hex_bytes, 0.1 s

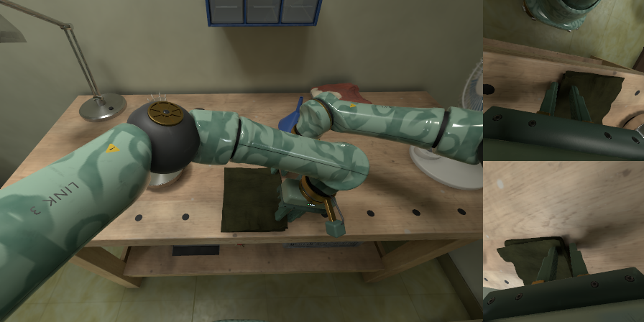R 109 485 371, -30 95 0, 95 30 1, 22. L 107 484 230, -31 95 0, -95 -31 -1, 22. Base. Head 0 50. Camera 1390, 0 77 64, 100 0 0

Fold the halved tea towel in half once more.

8047FB7BB7DB7FF800CC78028067BB825801800CCA800800800800800
